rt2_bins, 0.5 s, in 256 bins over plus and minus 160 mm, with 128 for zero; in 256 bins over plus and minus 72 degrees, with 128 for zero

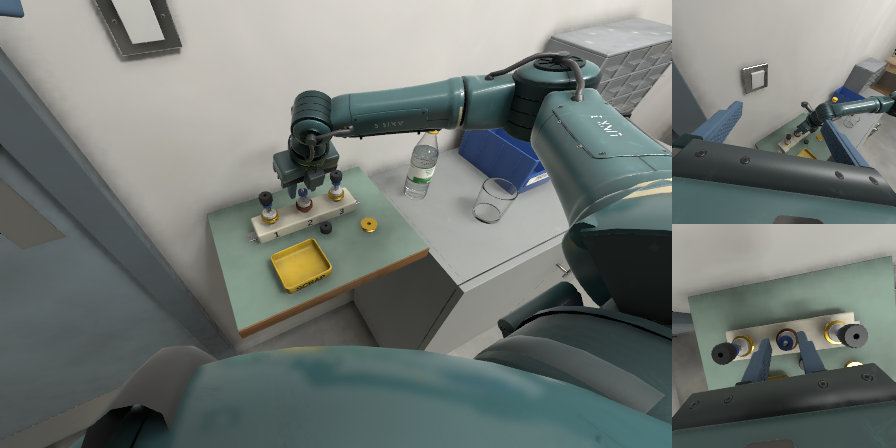R 543 -183 96, 36 2 -93, 4 -100 -1, 36. L 435 90 476, 67 -67 -33, -73 -68 -10, 110. Base. Head -27 49. Camera 99 -36 511, 58 -30 -75, -46 -89 0

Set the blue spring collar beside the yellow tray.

0 128 126 127 128 127 128 222 128 128 128 128 128 128 0 128 128 128 128 128
